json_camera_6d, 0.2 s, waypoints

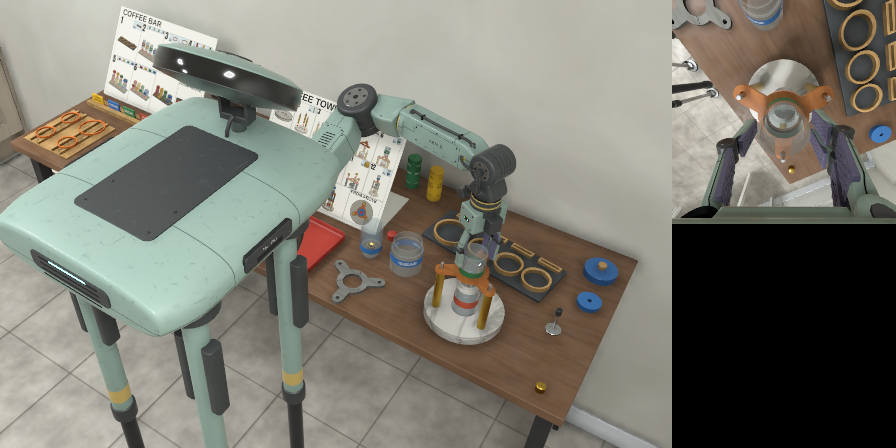R 308 68 1524, -1 75 66, 89 -29 34, 68. Base. Camera 1253, 2 -75 -66
{"arm": {"position": [0.308, 0.068, 1.524], "rotation": [-0.446, -0.595, 0.669, 0.895, -0.286, 0.343], "gripper": 0.068}, "base": [0.000, 0.000, 0.000]}

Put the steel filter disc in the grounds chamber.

{"arm": {"position": [0.308, 0.061, 1.518], "rotation": [-0.446, -0.595, 0.669, 0.895, -0.286, 0.343], "gripper": 0.068}, "base": [0.000, 0.000, 0.000]}
